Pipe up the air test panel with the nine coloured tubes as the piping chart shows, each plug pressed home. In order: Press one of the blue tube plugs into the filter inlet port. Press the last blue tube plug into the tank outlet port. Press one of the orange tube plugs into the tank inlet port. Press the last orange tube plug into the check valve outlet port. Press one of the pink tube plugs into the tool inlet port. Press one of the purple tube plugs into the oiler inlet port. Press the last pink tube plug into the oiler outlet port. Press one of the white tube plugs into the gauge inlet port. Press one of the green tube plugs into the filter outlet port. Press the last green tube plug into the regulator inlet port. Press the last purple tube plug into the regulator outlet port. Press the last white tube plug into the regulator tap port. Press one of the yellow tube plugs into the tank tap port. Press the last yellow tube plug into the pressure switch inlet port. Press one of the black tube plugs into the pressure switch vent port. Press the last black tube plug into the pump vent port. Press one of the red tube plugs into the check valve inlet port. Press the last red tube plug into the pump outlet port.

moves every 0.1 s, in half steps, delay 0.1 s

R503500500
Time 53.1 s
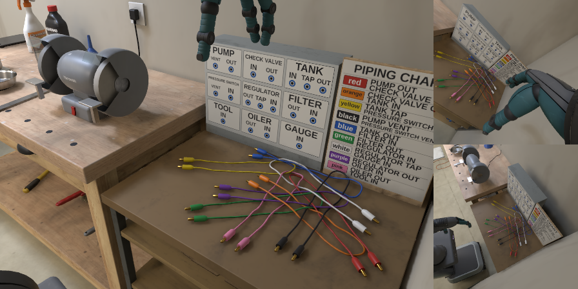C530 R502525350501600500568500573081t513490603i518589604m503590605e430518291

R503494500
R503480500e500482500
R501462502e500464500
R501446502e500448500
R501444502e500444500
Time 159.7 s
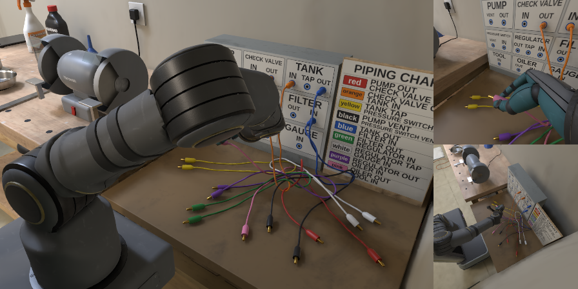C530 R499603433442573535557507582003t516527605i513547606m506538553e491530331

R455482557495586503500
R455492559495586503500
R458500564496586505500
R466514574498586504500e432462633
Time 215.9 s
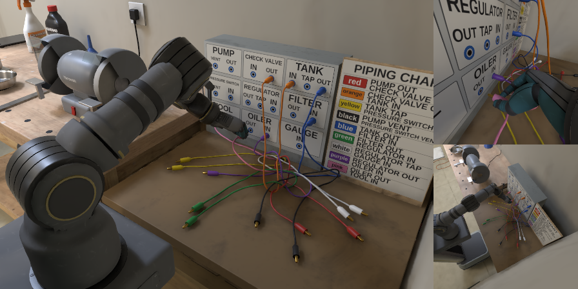C530 R515621467536580548580500440004t516527604i513548605m506538552e482547391

hold
R509500506503500498500t500509498
R513500513507498496500
R517502515
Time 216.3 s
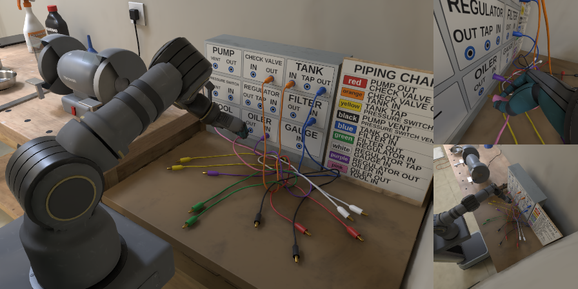C530 R515621468537579549580500440004t515527605i513548605m506538552e481547391

R513500513
R512500511502500499500
R508500509
R508502505e504512502
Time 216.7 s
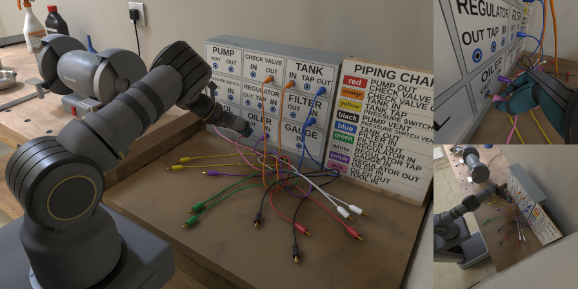C530 R517621471538578551580500440004t515527605i513548605m506538552e481549392

R507502503
R507500503
R506498506
hold
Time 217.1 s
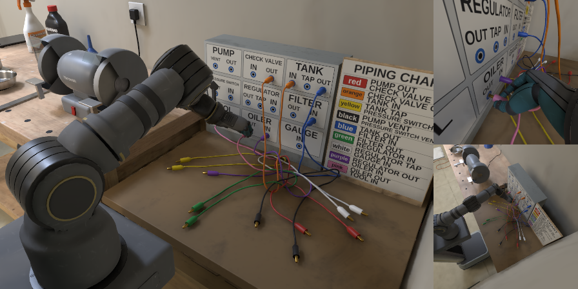C530 R518621471538578551580500440004t515527605i513548605m506538552e482550392

R502498503t502510497
Rt502512496i502488495
Rt502514495i502486494
Rt502516494i503484493
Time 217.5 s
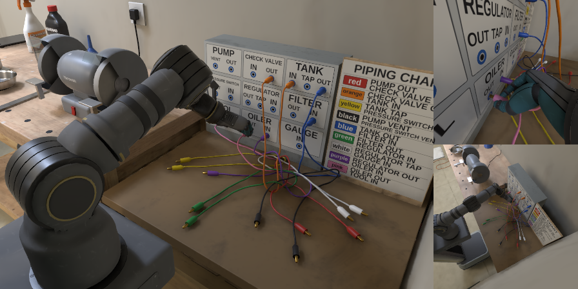C530 R518621471538578551580500440004t516527604i513548605m506538552e482550392

Rt502520492i504480491m500500501
R503498505500502500500t503525489i505476488
R506498510500504500500i505475487
R509498514500508500500
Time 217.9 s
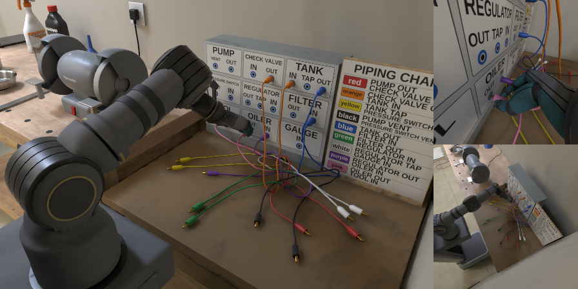C530 R518621472538578550580500440003t516528604i513548605m506538553e481551393

R511498517502512499500
R510498515502514499500
R511498517502514499500
R511500517500510500500
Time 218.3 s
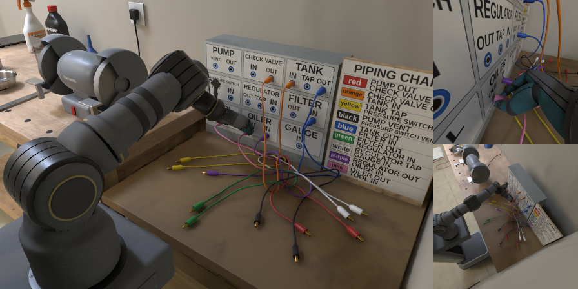C530 R519621473542578547575500434002t513529604i513549605m506538553e479554396

R512500516500506500500
Rt503524489
hold
hold
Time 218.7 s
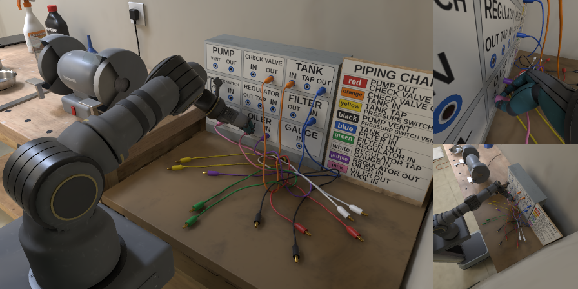C530 R520621474543578546573500432002t512529604i513549605m506538553e478556397

Rt503518493i504479491
Rt501506498i501493498
Rt500499500i500501500
Rt501498500
Rt502498500i500501499
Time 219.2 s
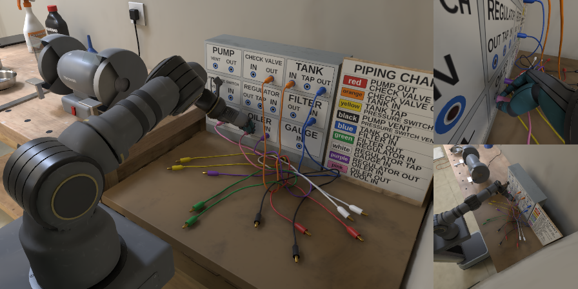C530 R521621475543578546573500432005t510528604i513552606m506538553e478556397

Rt501498500i500501499
Rt502494500i500506499m500500501
Rt503489501i500509500m500500502
Rt504488501i500507500m500499503
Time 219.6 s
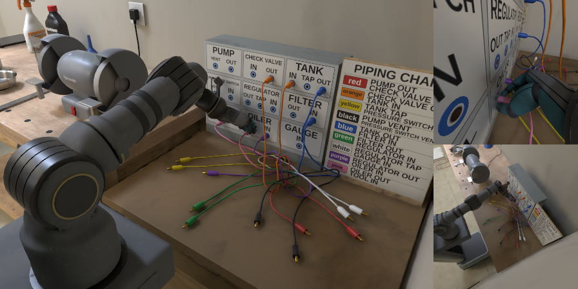C530 R521621475543578546573500432010t510525603i513556605m506538554e478557397

Rt505488501m499498507
R501498502t505491501
R499492498t506492501m500500505
R494482494m500500502
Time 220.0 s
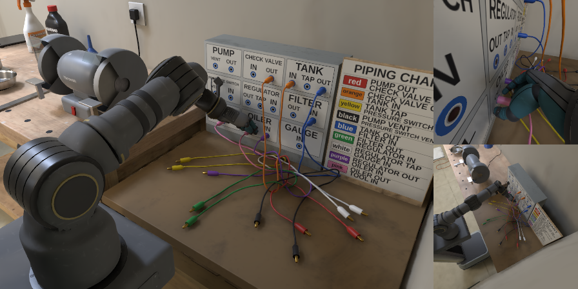C530 R520621475543578546574500432019t510516604i513560605m505536560e478556397

R489466486t507495501m500500502
R482452476t506498501m500500501
R478436457500498500500t502502501
R474422441498494501500t498506500
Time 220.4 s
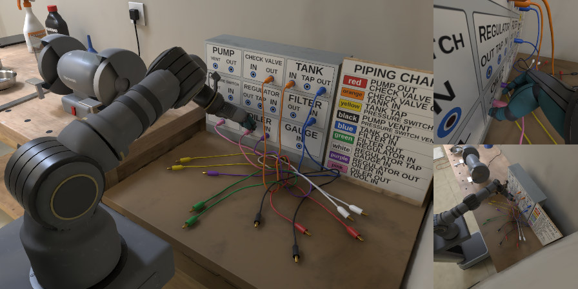C530 R518614472543577547574500433024t517512605i513560605m505536562e479549394

R478412420497490502500t496507500
R481410403493486504500
R490414388492480505500e501388379
R502422380490474506500
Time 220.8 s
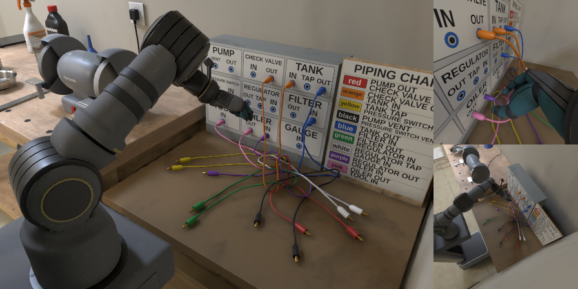C530 R514599457538579548579500439017t513519605i513560605m505536562e481530378

R522438375487466506500
R541456374485460507500
R564480377483454506500
R579500381482452505500e450454394
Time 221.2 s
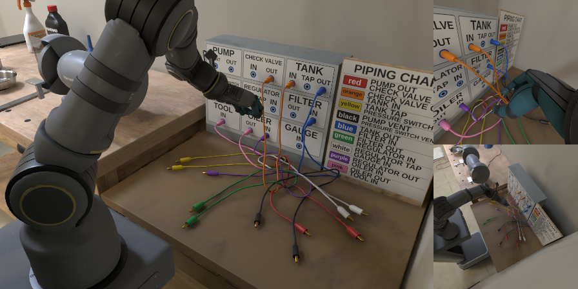C530 R520591436524584549591499457017t513519605i513560605m505536562e474515355

R592516387481448503500
R599522390481446503500
R602526393481446503500
R602528395481446500500e528522428
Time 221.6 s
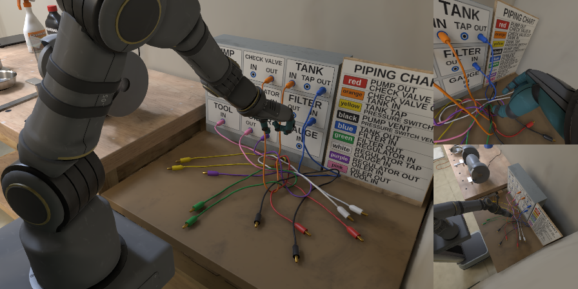C530 R535594417508589544599497488017t513519605i513560605m505536562e471512341

R602534400482448497500e550542421
R602540407482448495500e568566410
R605552422482452495500
R605564438484454494500
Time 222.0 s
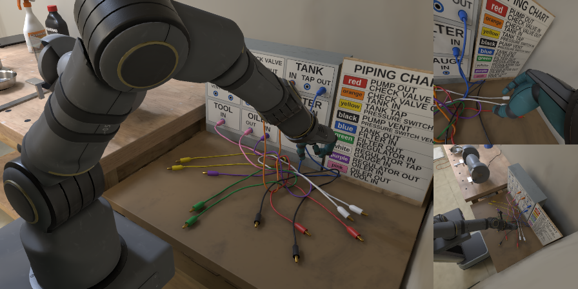C530 R552601401498594535598496518017t513519605i513560605m505536562e481522327

R598574457487460494500
R588576470489466493500
R566564482490474495500
R547546489492482495500
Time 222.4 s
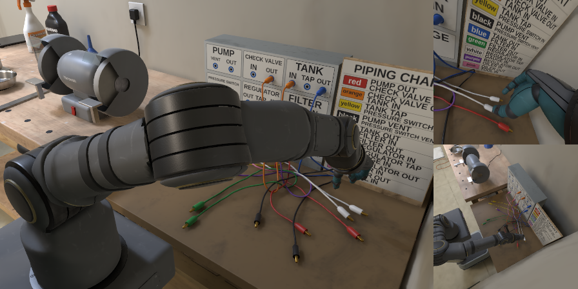C530 R568613395494596528592495538017t513519605i513560605m505536562e494543318

R525526494
hold
R503502501
hold
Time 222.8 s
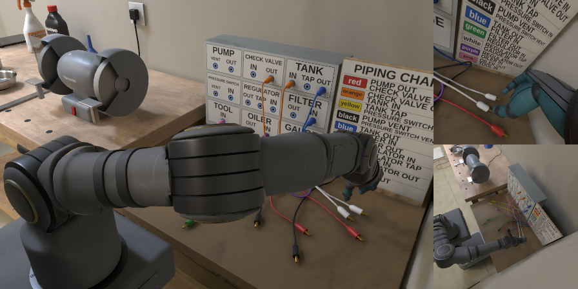C530 R571616394494596526591495542017t513519605i513560605m505536562e496548318

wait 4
R499498503
hold
hold
hold
R499510503500498500500t500503499i500499500
R500522507500496500500t500504499i500498500
